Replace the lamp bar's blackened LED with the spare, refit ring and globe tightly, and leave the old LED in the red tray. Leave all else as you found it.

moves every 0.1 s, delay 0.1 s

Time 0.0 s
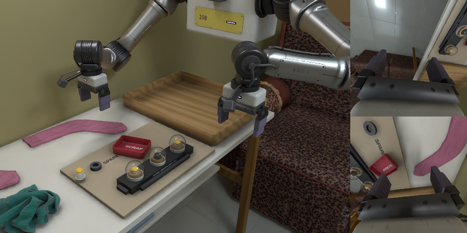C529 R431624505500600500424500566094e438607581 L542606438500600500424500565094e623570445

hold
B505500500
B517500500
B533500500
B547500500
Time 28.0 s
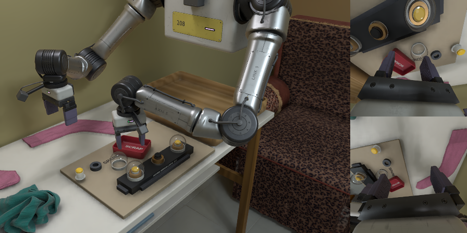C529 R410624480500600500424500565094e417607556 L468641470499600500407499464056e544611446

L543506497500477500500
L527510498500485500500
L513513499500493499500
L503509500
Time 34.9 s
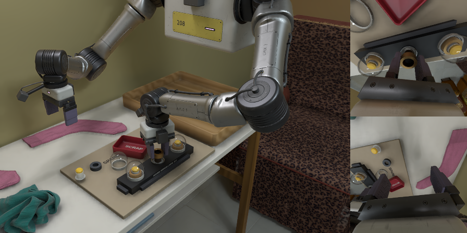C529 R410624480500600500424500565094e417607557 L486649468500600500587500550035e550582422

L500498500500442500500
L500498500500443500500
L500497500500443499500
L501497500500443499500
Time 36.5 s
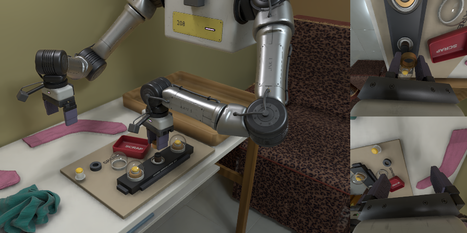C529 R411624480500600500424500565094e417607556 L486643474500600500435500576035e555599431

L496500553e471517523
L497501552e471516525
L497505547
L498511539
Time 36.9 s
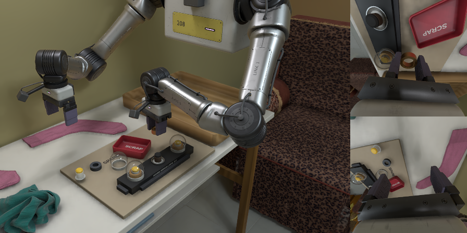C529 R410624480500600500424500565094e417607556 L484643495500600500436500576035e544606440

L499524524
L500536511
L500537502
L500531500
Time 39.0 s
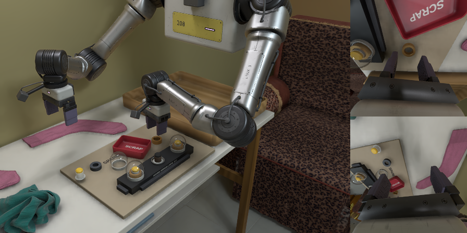C529 R410624480500600500424500565094e417607556 L483648506500600500436500577048e540611448

L503489458499523500500
L503497452499533500500e515466462
L503500450500538500500
L502501450500539499500
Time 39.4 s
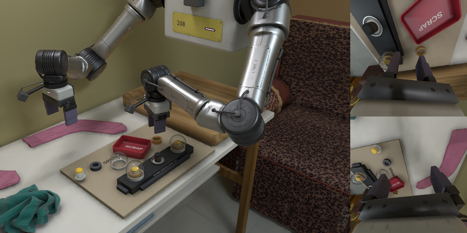C529 R411624480500600500424500565094e417607556 L484641494500600500456500590039e544600435

L503502453500536499500
L502505460500532500500
L501509474500521500500
L501512488500510500500
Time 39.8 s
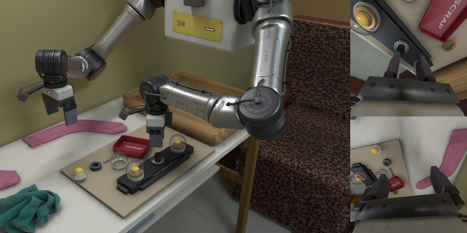C529 R410624480500600500424500565094e417607556 L486642472500600500512500599039e551588424

L500509497
hold
hold
L500500500
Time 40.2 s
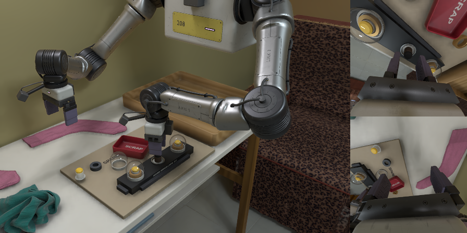C529 R410624480500600500424500565094e417607556 L486645469500600500521500598039e553588424

L500501500
L500506500
L501511499
L501516500
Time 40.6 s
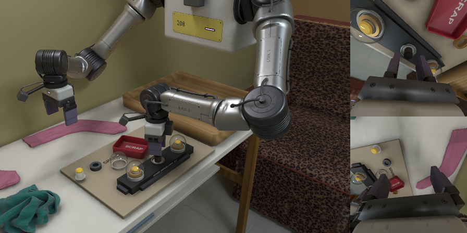C529 R410624480500600500424500565094e417607556 L486646469500600500521500598039e553588424

L500519500
L500516500
L500510500
L500504499
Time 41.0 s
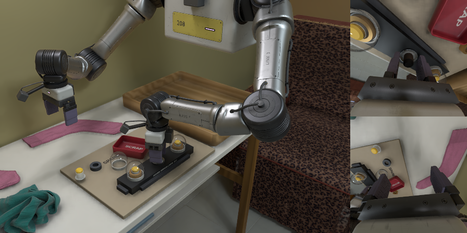C529 R410624480500600500424500565094e417607556 L486653469500600500521500598039e554591426

hold
L500500500
L500500500500501500477
hold
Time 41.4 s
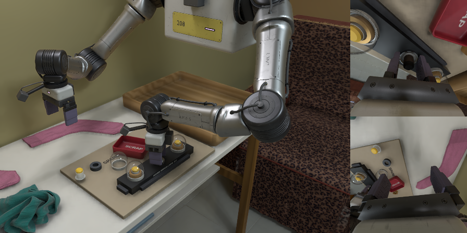C529 R410624480500600500424500565094e417607556 L486654468500600500521500598039e554591426

L500500500500500500500
hold
hold
hold
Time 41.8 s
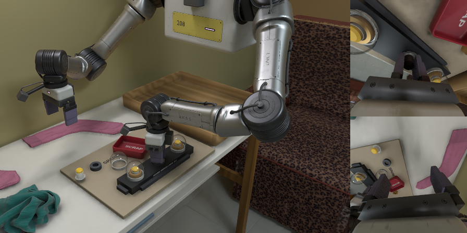C529 R410624480500600500424500565094e417607556 L486654468500600500521500598021e554591426

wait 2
L500498500
L500496500
L500495500
L500495500
hold
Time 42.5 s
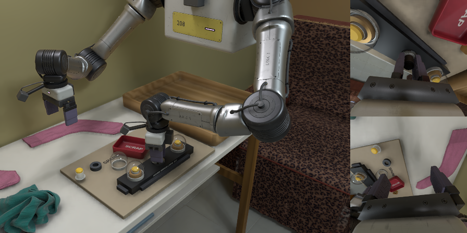C529 R410624480500600500424500565094e417607556 L486654468500600500521500598021e554591426

hold
hold
L500493500
L498487501500499500500
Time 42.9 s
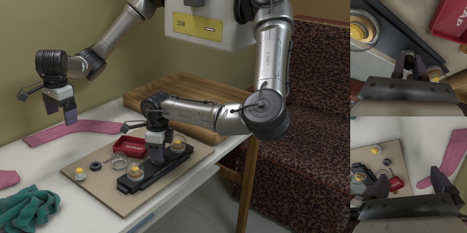C529 R410624480500600500424500565094e417607556 L486653468500600500521500598021e554591426

L493486507500495500500e490496500
L487490514500489500500e483501505
L483495518500479500500
L482499519500470500500
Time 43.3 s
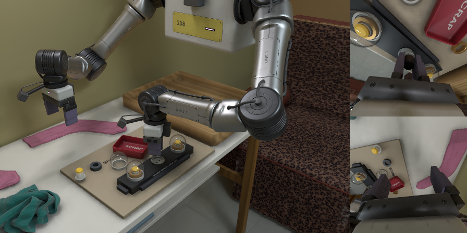C529 R411624480500600500424500565094e417607556 L484648471500600500514500599021e550590426

L483500518500465500500
L483500518500464500500
L482501517500465500500
L482501518500465500500
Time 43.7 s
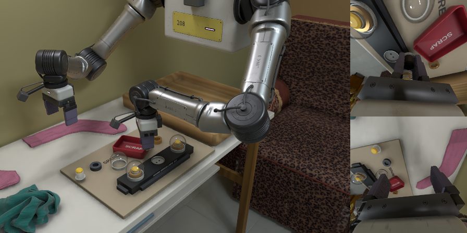C529 R411624480500600500424500565094e417607556 L476647478500600500468500595021e544597433

L483501518500465500500
L483501518500464500500e485515522
L482501518499465501500
L482501518499467501500
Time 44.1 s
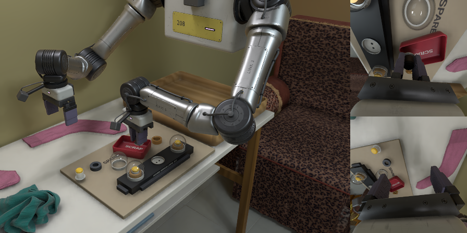C529 R411624480500600500424500565094e417607556 L469648486501600500426500567021e537604442

L485500515500477500500
L490500511500488500500
L495500505
L498500502
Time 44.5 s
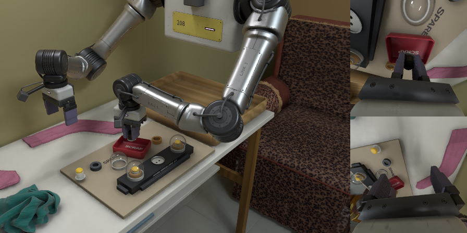C529 R410624481500600500424500565094e417607556 L463648492500600500408500539021e532609450

hold
hold
L500507500500498500500
L500513499500497500500
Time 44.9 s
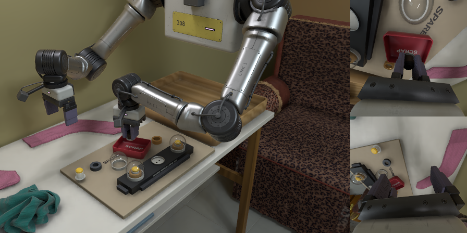C529 R410624480500600500424500565094e417607556 L462648492500600500407500537021e531609451

L501519500500496500500
L501520500500496500500
L500517500
L500510500
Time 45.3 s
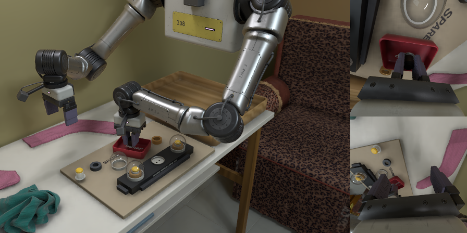C529 R410624480500600500424500565094e417607556 L462656492500600500405500532021e533611453

L500504500
L500502500500500500513
hold
L500500500
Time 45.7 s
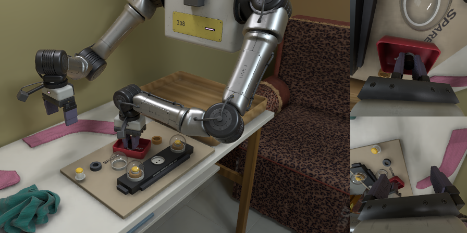C529 R410624480500600500424500565094e417607556 L462658492500600500405500532021e534612453

hold
hold
hold
hold
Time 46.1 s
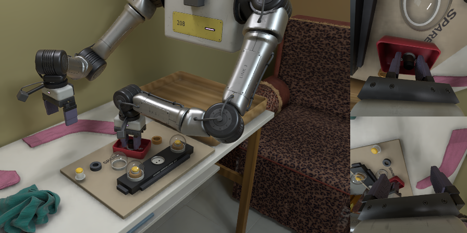C529 R410624480500600500424500565094e417607556 L462658492500600500405500532034e534612453

hold
R501505491e497496495 L500489500e497495495
R501509481e494490489 L499478499
R497508473e490482483 L493471492500499500500
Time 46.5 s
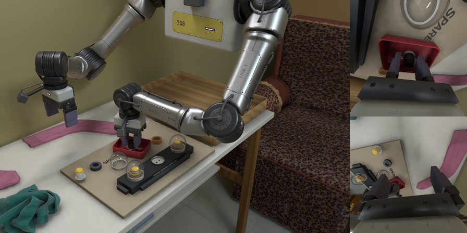C529 R411625479500600500424500565094e417606556 L462656493500600500405500532034e533612453

R490501472e486475481 L485472484500498500506
R479484478e477464483 L474481473501494500500
R469467485e472456488 L465493463500490500500
R463458489e472452490 L459499457500486500500
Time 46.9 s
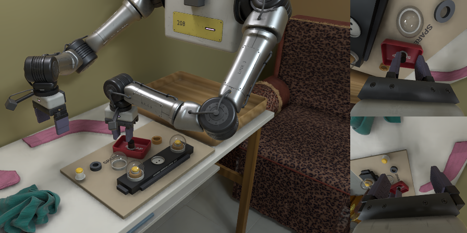C529 R405623468500600500424500565094e411596548 L455646484500600500403500526034e529607449

R463456491e478455490 L458500457500485500500
R465459491 L460500457500485500500
R469463492 L461500457500485500500
R478473494 L464502461500487501500
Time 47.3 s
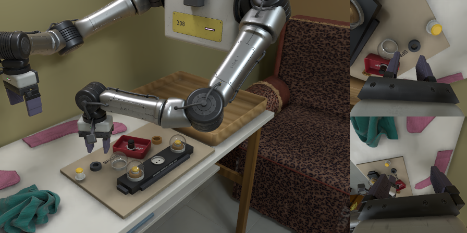C529 R390605464500600500424500565094e402578544 L438646466501600501400501505040e519600450

R486483496 L468504467499490501500
R494493498 L480509479499494500500
L491512490499497500500
L498510497
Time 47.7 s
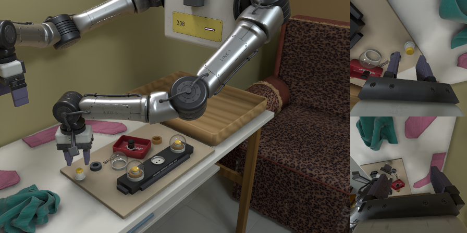C529 R385599462500600500424500565094e401572540 L427648454501600501400501493040e509594454

hold
hold
hold
L500506499
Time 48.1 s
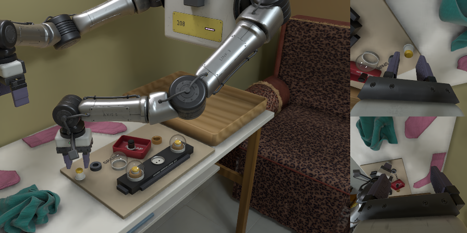C529 R385599462500600500424500565094e401572540 L427649454500600500400500492040e508594455

L500512499
L500517499
L500518500
L500515500
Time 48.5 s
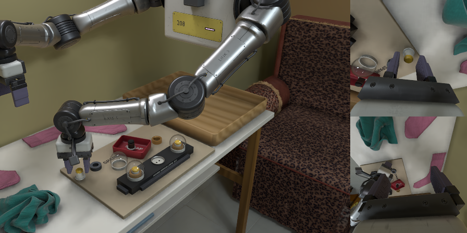C529 R385599462500600500424500565094e401572540 L427655453500600500400500492040e507594457

L500510500
L500505500
hold
hold
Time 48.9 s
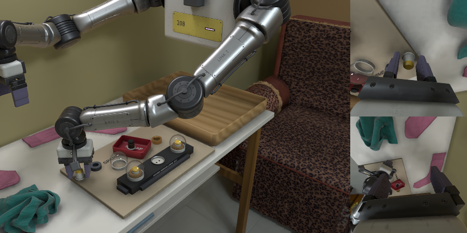C529 R385599462500600500424500565094e401572540 L427658453500600500400500492040e506595459

L500500500500500500476
hold
hold
hold
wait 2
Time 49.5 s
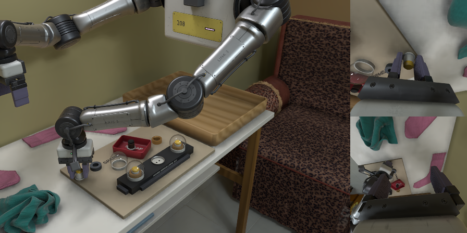C529 R385599462500600500424500565094e401572540 L427658453500600500400500492025e506595459

hold
hold
L500500500500500500494
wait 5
L500493500
L500485500
L500471499e505493485
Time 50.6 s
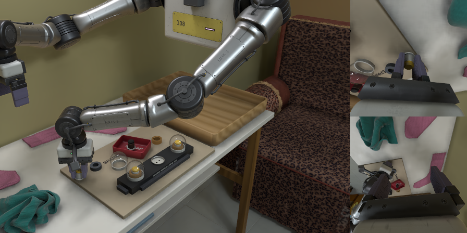C529 R385599462500600500424500565094e401572540 L427658453500600500400500492021e507595459

L503462500e507491481
L512464502
L525475506501501500500
L540489509501504500500
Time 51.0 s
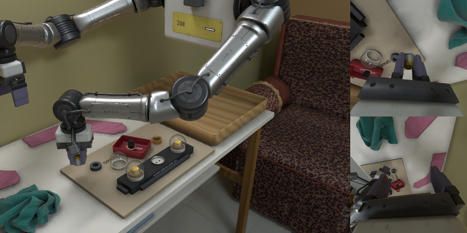C529 R385599462500600500424500565094e401572540 L428644454500600500400500492021e510593452

L550497512500506500500
L554501513500508499500
L554501513500508499500e545513482
L554501513500508499500e545510483
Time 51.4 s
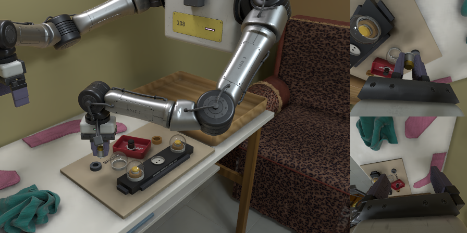C529 R385599462500600500424500565094e401572540 L447641458499600500400499500021e527600444

L554501513501508499500e545509486
L555502513501509499500e545508488
L553502513500508500500e544505490
L548503511500507500500
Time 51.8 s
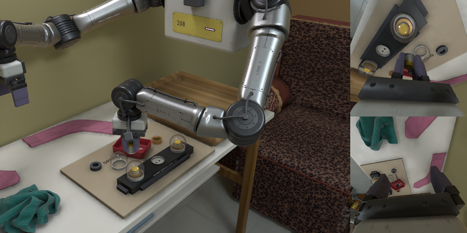C529 R385599462500600500424500565094e401572540 L469641464500600500401500512021e546604438

L539504510501505499500
L525508506501503499500
L512511503
L503508501
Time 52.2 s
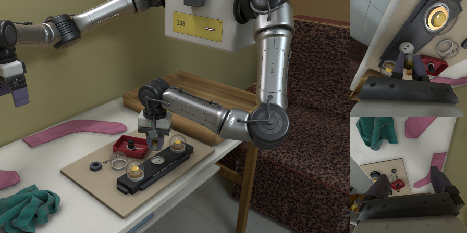C529 R385599462500600500424500565094e401572540 L485643468500600500402500519021e560605436

hold
L500501500
hold
hold
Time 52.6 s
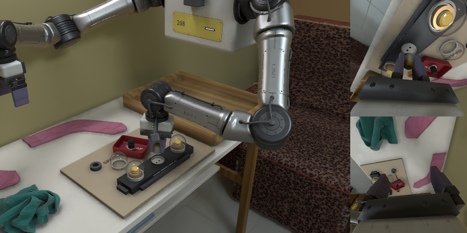C529 R385599462500600500424500565094e401572540 L486645468500600500402500519021e561606436

hold
L500506501500501500500
L500512502
L500516502
L500515500
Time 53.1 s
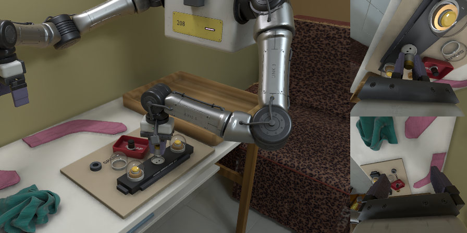C529 R385599462500600500424500565094e401572540 L486647469500600501402500520021e561607437

L500511499
L500508500
L500506500
L500505500
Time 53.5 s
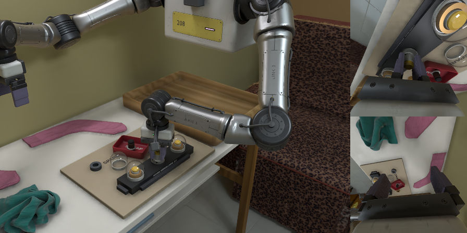C529 R385599462500600500424500565094e401572540 L486652469500600500402500520021e562608438

L500503500
hold
hold
L500502500
L500504500
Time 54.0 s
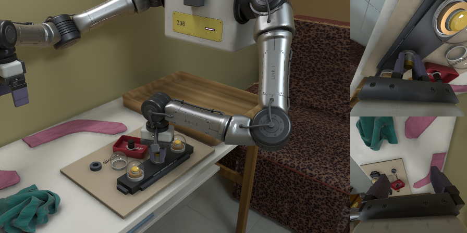C529 R385599462500600500424500565094e401572540 L486653469500600500402500520021e562608439

L500505501
L500504501
L500503500
R500500501
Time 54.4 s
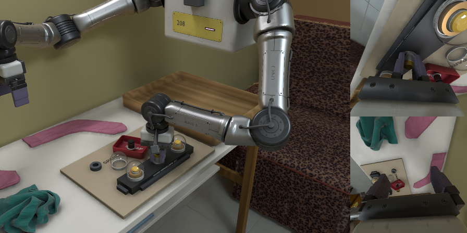C529 R385599462500600500424500565094e401572540 L486654469500600500402500520021e562609439

hold
hold
hold
L500501500
L500500500500500500513
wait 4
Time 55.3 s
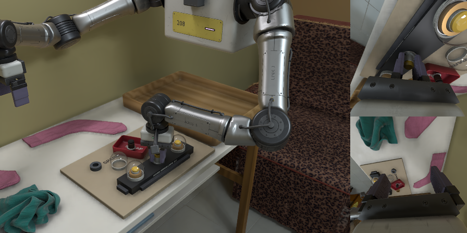C529 R385599463500600500424500565094e401572541 L486654469500600500402500520026e562609439

hold
L500498500
L500489500
L500479501
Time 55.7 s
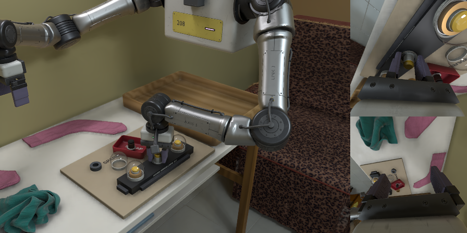C529 R385599463500600500424500565094e401572540 L486654469500600500402500520034e562609439

L499470507e492493494
L499469516500501500517e487495497
L498479534500503500500e481504507
L497491550500504500500e473506512
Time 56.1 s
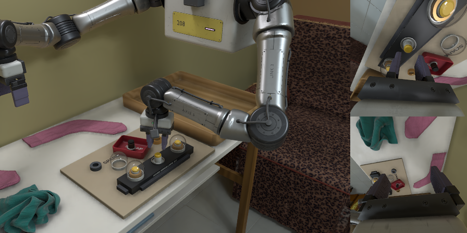C529 R385599462500600500424500565094e401572540 L486642473500600500402500521034e559607437

L496498559500506500500e465504513
L495500558500506500500e460498511
L496504552500506500500e465502516
L498510545500506500500e475508521
